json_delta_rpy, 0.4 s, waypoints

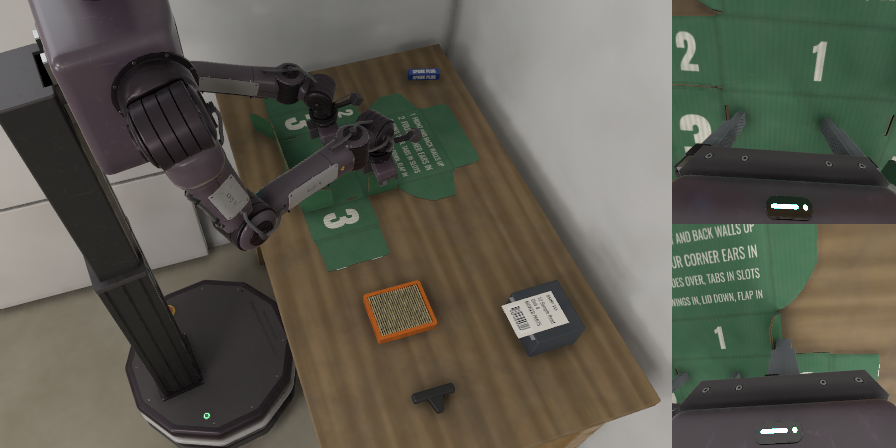R 520 -75 63, 19 5 -98, -13 -99 -7, 0. L 467 104 16, 11 -2 -99, -16 -99 0, 109. Base. Camera 7 -862 1235, 25 51 -82, 90 -44 0

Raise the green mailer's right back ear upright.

{"right": {"position": {"x": 8.6, "y": 47.8, "z": -30.7}, "rotation": {"roll": -1.6, "pitch": 5.0, "yaw": -0.5}}, "left": {"position": {"x": -4.1, "y": 1.5, "z": -11.8}, "rotation": {"roll": 0.2, "pitch": 0.5, "yaw": -0.3}, "grip": 1.00}, "base": {"forward": -0.1, "left": -0.2, "turn_left": 0.0}}
